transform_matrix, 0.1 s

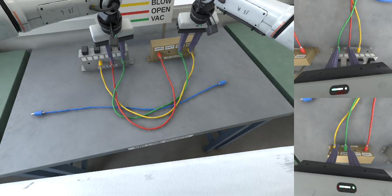R 641 -240 88, 26 -1 -97, 4 100 0, 36. L 614 60 88, 24 6 -97, -24 97 0, 36. Base. Head -7 57. Camera 139 -8 500, 54 -6 -84, -12 -99 0
right matrix: -0.965 0.043 0.258 0.641 0.042 0.999 -0.009 -0.240 -0.258 0.002 -0.966 0.088; gripper: 0.036
left matrix: -0.940 -0.238 0.245 0.614 -0.231 0.971 0.059 0.060 -0.252 -0.002 -0.968 0.088; gripper: 0.036
base: 0.000 0.000 0.000
head: -0.120 1.000

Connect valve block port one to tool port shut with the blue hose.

right matrix: -0.952 0.182 0.246 0.626 0.177 0.983 -0.043 -0.253 -0.250 0.002 -0.968 0.100
left matrix: -0.894 -0.387 0.224 0.597 -0.375 0.922 0.096 0.089 -0.244 0.002 -0.970 0.100
head: -0.119 0.998
